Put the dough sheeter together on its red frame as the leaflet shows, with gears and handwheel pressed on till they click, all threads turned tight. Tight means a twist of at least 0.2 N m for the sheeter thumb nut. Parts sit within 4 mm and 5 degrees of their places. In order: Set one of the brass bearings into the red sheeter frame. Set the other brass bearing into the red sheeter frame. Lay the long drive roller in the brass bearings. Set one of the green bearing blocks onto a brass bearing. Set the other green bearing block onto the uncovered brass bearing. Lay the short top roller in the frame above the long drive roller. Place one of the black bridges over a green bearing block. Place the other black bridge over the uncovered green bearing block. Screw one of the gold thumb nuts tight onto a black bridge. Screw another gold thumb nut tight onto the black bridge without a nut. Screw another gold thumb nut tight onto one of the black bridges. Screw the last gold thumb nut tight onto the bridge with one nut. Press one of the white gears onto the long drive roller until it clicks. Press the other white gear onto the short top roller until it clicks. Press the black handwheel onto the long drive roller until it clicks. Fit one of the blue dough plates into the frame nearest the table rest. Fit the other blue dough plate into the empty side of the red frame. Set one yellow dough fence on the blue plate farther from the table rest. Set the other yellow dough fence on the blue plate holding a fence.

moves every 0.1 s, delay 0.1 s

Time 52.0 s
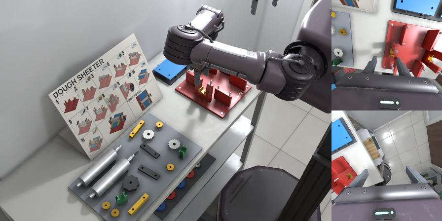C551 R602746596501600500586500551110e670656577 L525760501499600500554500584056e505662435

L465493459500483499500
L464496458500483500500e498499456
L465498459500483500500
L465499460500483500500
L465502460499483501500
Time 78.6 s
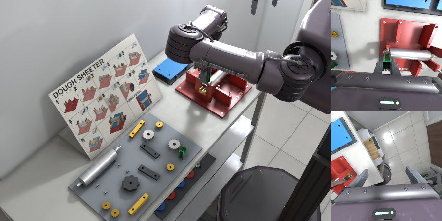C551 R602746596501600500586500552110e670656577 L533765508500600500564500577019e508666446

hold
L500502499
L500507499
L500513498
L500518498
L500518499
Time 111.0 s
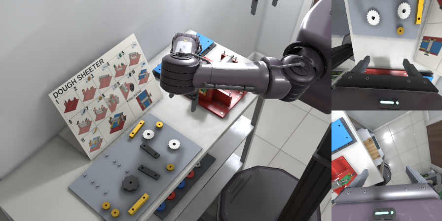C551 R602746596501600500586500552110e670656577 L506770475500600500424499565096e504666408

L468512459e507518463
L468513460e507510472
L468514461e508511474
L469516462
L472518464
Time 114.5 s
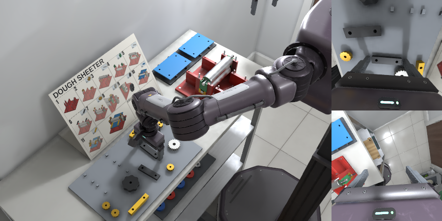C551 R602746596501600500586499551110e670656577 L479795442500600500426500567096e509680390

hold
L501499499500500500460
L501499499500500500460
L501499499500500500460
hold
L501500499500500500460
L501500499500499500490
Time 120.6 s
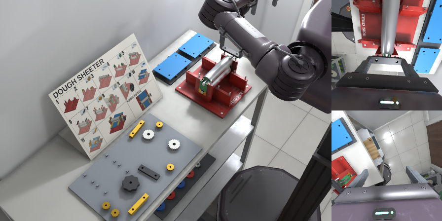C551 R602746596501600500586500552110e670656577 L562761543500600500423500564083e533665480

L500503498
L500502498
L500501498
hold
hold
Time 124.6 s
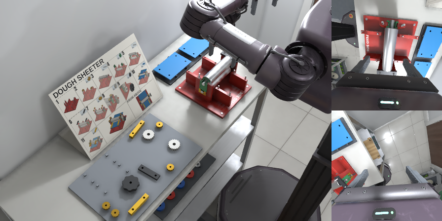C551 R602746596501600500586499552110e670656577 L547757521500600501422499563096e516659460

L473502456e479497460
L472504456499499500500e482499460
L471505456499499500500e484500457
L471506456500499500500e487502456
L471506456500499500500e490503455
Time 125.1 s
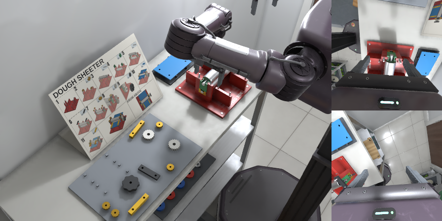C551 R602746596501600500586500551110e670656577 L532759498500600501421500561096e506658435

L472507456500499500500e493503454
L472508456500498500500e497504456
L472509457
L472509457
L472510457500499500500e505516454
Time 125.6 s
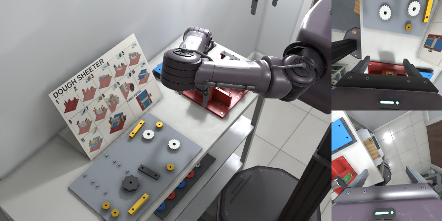C551 R602746596501600500586500551110e670656577 L516764474500600501419500559096e505661408

L472510457499498500500e507517456
L472511457e510514461
L472512457500499501500e514516460
L472512458500499501500
L473512458500498500500
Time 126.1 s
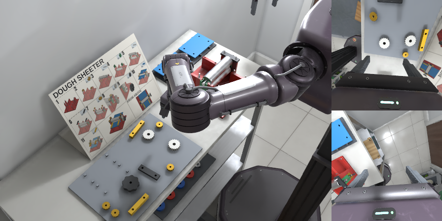C551 R602746596501600500586500551110e670656577 L501770451500600500418500557096e512670384

L473513459
L473515459
L473516459500499501500
L475518460
L477519463499498500500
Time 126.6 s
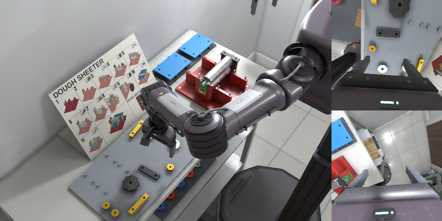C551 R602746596501600500586499551110e670656577 L486779429500600501417500556096e520675372

L481518470
L486517480
L493514488500500501500
L498509495
L500504499
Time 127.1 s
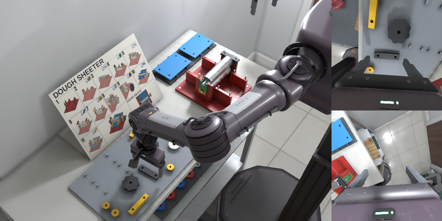C551 R602746596501600500586499552110e670656577 L479788419500600500416500554096e520676373

L501501500
hold
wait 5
L502499501
hold
hold
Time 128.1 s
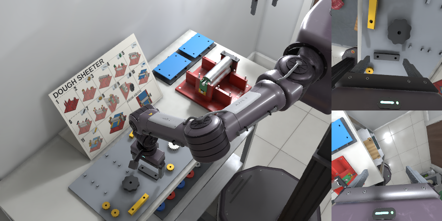C551 R602746595501600500586499551110e670656577 L479789419500600500416500554096e519676373

hold
L501503499
L501507499
L502510500e497505506
L501511500e496506506
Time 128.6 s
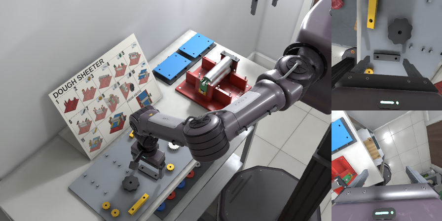C551 R602746595501600500586499552110e670656577 L479791419500600500416500554096e519677374

L501510499e497505505
L501505500e499505503
L501502500e499503502
Le498499502
hold
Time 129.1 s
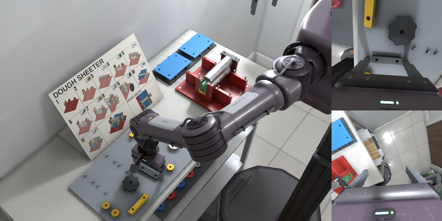C551 R602746595501600500586499552110e670656577 L479795419500600500416500554096e518679375

hold
L501499500500499500500
L501499500
hold
hold
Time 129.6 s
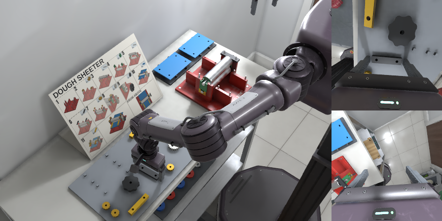C551 R602746595501600500586499552110e670656577 L479795419500600500416500554096e518679375

L501499499500500500460
L500499499500500500460
L500499499500500500460
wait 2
L501499499500500501460
L501499499500500501490
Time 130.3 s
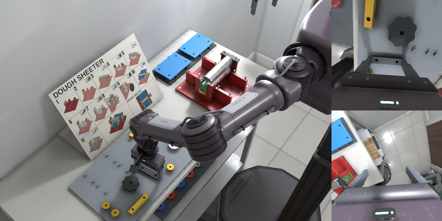C551 R602746595501600500586499552110e670656577 L479795419500600500416500554083e518679375

L501499500500500500490
L501500500500500500490
hold
hold
L502495500
L503490502
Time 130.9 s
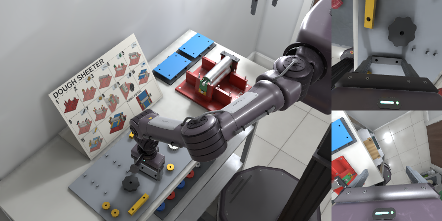C551 R602746596501600500586499551110e670656577 L479794419500600500416500554083e518678374

L506483508
L511478516500501500500
L517475526
L522475534500502500500
L525477538
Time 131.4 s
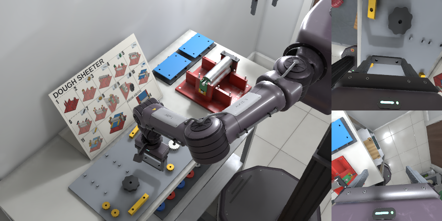C551 R602746595501600500586499552110e670656577 L484784428499600500416499555083e519677374

L526480540500502499500
L526481541500502499500
L526482541
L526483540500502500500e483494529
L527484541e482494534
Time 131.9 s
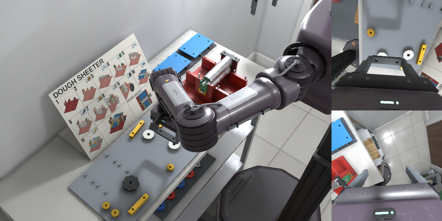C551 R602746596501600500586499552110e670656577 L498774450500600500418500557083e511675385

L527485541500502500500e485494536
L527485541e485497539
L526485541500502500500e487493542
L527487542e489487548
L527487542500502500500e492485548
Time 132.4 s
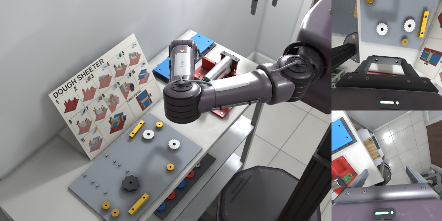C551 R602746596501600500586499552110e670656577 L512766473500600500420500560083e504671407

L527487542e497481552
L527488541501502499500e502478551
L526489541501502500500e506482551
L525491539500502500500e508490548
L523494536e509496542
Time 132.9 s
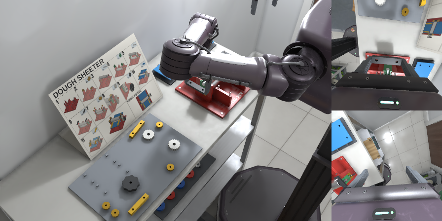C551 R602746596501600500586499552110e670656577 L526759497500600500422500563083e505662435

L518498528501501500500
L513501519501501500500
L506503509
L502505501
hold
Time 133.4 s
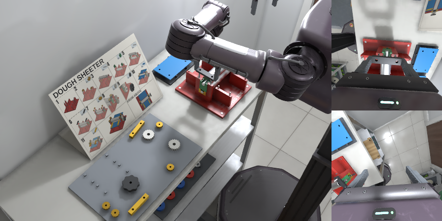C551 R602746596501600500586500552110e670656577 L534760509500600500423500564083e508663445

hold
hold
hold
hold
hold
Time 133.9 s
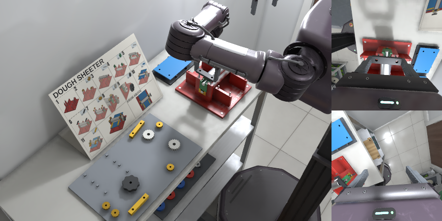C551 R602746596501600500586500552110e670656577 L534760509500600500423500564083e508663445

L499500498
hold
hold
L500499498
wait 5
L500502499
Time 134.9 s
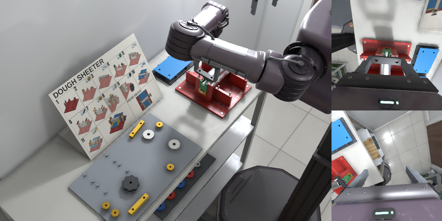C551 R602746596501600500586500552110e670656577 L533760508500600500423500564083e508663445

L500504500500499500500
L500505499
L500503499
L500503499
hold
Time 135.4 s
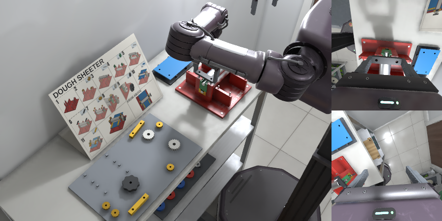C551 R602746596501600500586500552110e670656577 L533763509500600500423500563083e508664446

L501501498
hold
hold
hold
L499501498
L499503498
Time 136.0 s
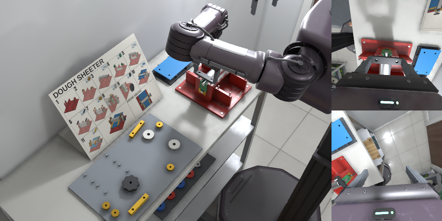C551 R602746596501600500586500552110e670656577 L533763509500600500423500564083e508665446

L500504498
L500505498
hold
hold
hold
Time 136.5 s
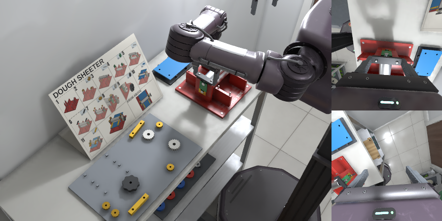C551 R602746596501600500586500552110e670656577 L533765509500600500423500564083e508666446

L500504498
L500507498
L500507499
L500505499
hold
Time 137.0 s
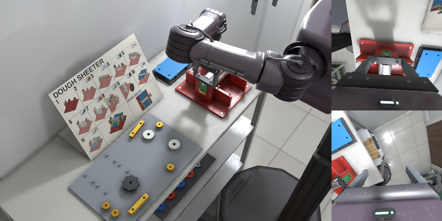C551 R602746596501600500586500552110e670656577 L533768509500600500423500564083e508668446

hold
L501501498500500500510
L501501498500500500508
hold
hold
L500498499
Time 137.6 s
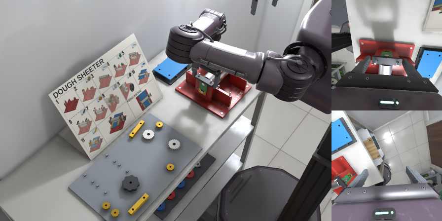C551 R602746596501600500586500552110e670656577 L533769508500600500423500564093e508668447

L500494499
L499490498
L492488492500498500500
L484488484500495500500
L473494476500491500500e492495472
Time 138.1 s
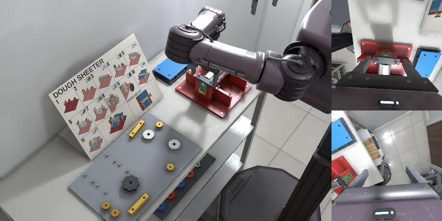C551 R602746596500600500586500551110e670656577 L530764506500600500421500561091e506666442

L465502470500488500500e492499468
L462509467500487500500e493503466
L461512468500487500500e495505468
L462513469500487500500
L463514469500487500500
